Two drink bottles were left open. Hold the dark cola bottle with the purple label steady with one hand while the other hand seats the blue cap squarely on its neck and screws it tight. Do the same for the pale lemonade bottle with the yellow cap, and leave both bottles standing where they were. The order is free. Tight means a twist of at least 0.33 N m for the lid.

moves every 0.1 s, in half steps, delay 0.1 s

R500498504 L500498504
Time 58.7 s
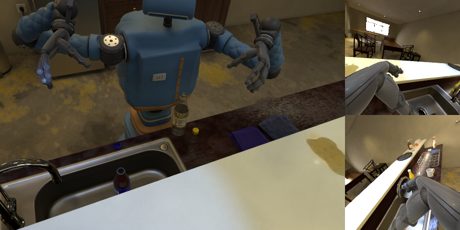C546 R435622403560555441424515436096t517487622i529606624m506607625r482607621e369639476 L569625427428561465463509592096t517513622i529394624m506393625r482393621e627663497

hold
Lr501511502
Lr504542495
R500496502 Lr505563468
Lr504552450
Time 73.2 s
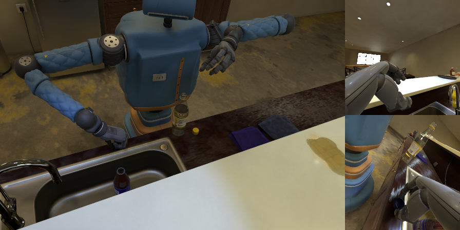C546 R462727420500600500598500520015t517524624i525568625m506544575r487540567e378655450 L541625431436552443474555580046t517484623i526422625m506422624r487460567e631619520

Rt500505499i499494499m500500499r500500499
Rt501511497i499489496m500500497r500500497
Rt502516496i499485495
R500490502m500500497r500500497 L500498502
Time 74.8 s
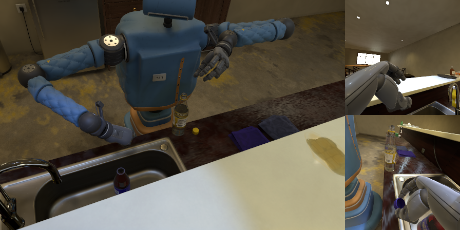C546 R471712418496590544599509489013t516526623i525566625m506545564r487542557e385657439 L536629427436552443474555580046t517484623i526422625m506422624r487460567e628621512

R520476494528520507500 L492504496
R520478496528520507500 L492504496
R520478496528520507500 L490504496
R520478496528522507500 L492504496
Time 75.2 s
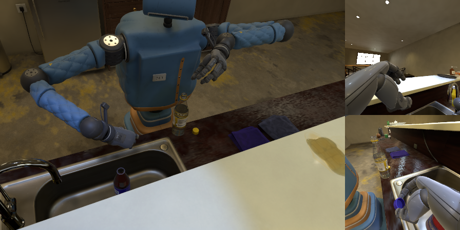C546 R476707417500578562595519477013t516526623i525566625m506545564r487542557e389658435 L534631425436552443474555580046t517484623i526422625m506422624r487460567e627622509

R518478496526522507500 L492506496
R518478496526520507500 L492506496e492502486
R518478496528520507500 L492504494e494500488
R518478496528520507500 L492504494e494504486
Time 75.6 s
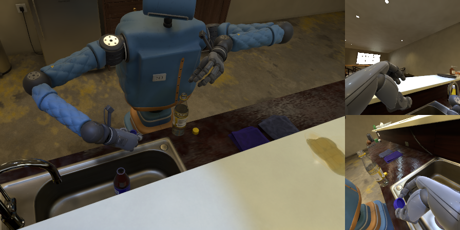C546 R479702416506565576590529468013t516526623i525566625m506545564r487542557e392659432 L532633423436552443474555580046t517484623i526422625m506422624r487460567e626622506

R518478498526520507500e514494488 L492504496e494506486
R518478498526522507500 L492504496e496504488
R518478498528522507500 L492504496
R518480498528520507500t505515496m500500499r500501499 L492506494
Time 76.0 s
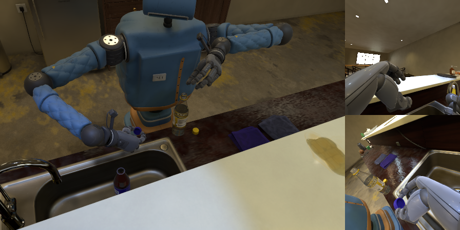C546 R484697415518546587581543461013t516526623i525566625m506545564r487542557e394658430 L530634421436552443474555580046t517484623i526422625m506422624r487460567e624623503

R518478498528520507500 L492504494
R518478498528522507500 L492504496
R518478500528522507500 L492504496
R518478500528520507500 L492504496
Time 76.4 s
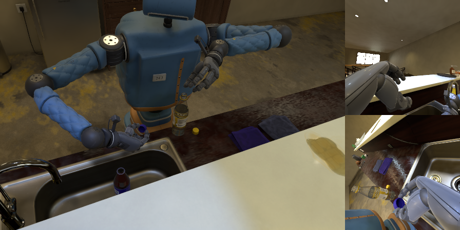C546 R488692414530527591572557460013t517526623i525566625m506545563r486543556e395658429 L528636420436552443474555580046t517484623i526422625m506422624r487460567e623624500

R518478500526520507500 L492504496
R518478500526522507500 L492504496
R516478500528522505500 L492504496
R516478500528520505500 L492506496
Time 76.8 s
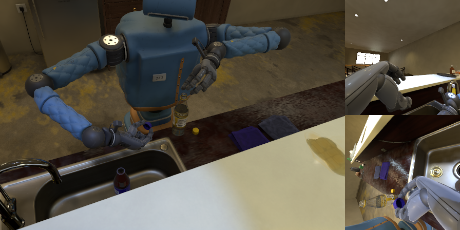C546 R493687413544510589562569462013t517525623i525566625m506545563r486543556e395658429 L526637418436552443474555580046t517484623i526422625m506422624r487460567e621625497

R518474500528520505500 L492506494
R522464497528518503500 L492504494
R524454495530516497500e510494492 L492504496
R528444493530514493500 L492504496
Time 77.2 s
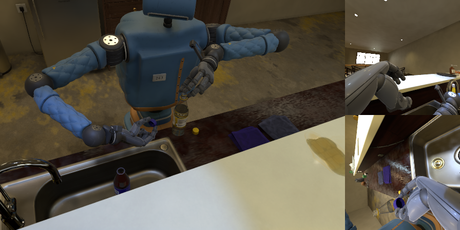C546 R498680412556492582555578470013t517525623i525566625m506545563r486543556e395658429 L524639416436552443474555580046t517484623i526422625m506422624r487460567e620626494

R530436491530512491500 L492504496
R530432489532512489500e514514490 L492506496
R530430489532512487500e512522492 L492506494
R530432491532512487500e514524492 L494504494e494502492
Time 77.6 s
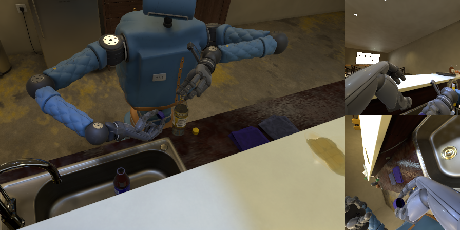C546 R504665408562469572558580484013t517525623i525566625m506545563r486543556e397658427 L522641414436552444474555580046t517484623i526422625m506422624r487460567e618627492

R528434493530512487500e516530492 L494502496e494500492
R524446495524510489500e514530494 L494502498e496504492
R518462498518506494500e514522494 L496502500e498506494
R510476500510504496500e510512496 L498500500e500504498
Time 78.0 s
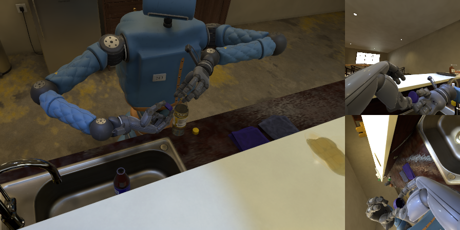C546 R510652406564450558564577495013t517525623i525566625m506545563r486543556e399664426 L520642413436552444474555580046t517484623i526422625m506422624r487460567e616628490

Re506506496
L500498504
hold
hold
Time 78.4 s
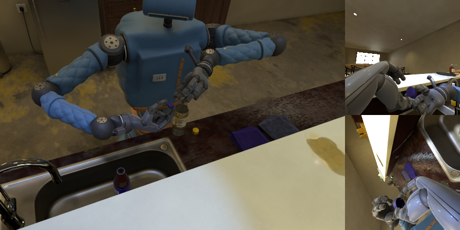C546 R510650405564447556565576497013t517525623i525566625m506545563r486543556e400665426 L520642413436552443474555580046t517484623i526422625m506422624r487460567e616628489

hold
hold
Rt502515496
hold
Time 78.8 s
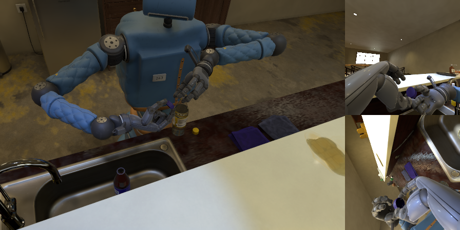C546 R510650406564447556565576497013t517525623i525566625m506545563r486543556e400665426 L520642413436552443474555580046t517484623i526422625m506422624r487460567e616628489

R502498504
hold
hold
hold
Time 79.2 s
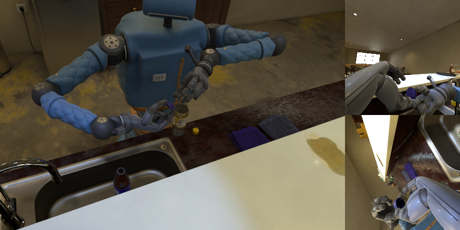C546 R511650406564448556565576497013t516526623i525566625m506545563r486543556e400665426 L520642413436552443474555580046t517484623i526422625m506422624r487460567e616628489

L490506494t500498500i500501500
L478514487t500494500i500503500m500502500r500500499
L474518483t500499500i500501500m500500501r500500499
L476516485t500495500i500503500m500503500e481514476
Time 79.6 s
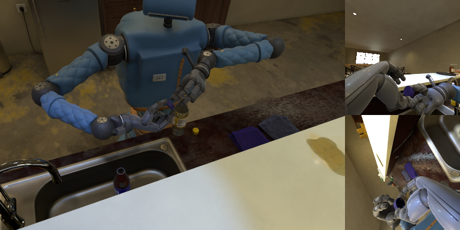C546 R511650406564448556565576497013t516526623i525566625m506545563r486543556e400665426 L517645410436552444474555580041t517481623i526424625m506423624r487460566e614629487

L484510490t500502500i500499500m500501500r500500501e488510484
L492506496i500499500r500500501e492508490
Lt500502500i500499500e498506496
R502498504
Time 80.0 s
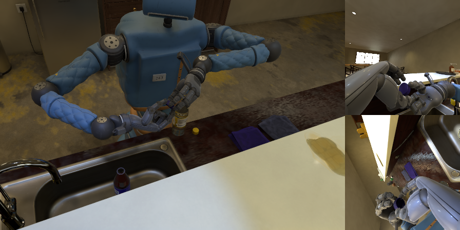C546 R511650406564448556565576497013t516526623i525566625m506545563r486543556e400665426 L514647408436552443474555580042t517482623i526424625m506424624r487460567e610632483

hold
hold
Lt500498500i500503500m500503500
Lt500492500i499508500m500508500
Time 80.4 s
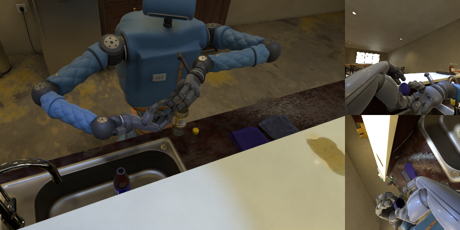C546 R511650406564448556565576497013t516526623i525566625m506545563r486543556e400665426 L514647408436552443474555580042t517482623i526424625m506424624r487460567e610632483

Rt505515496 Lt500489500i499512500m500512500
Lt500489500i499512500m500512500
Lt500490500i499506500m500505500
Lt500497499i500503499m500502499
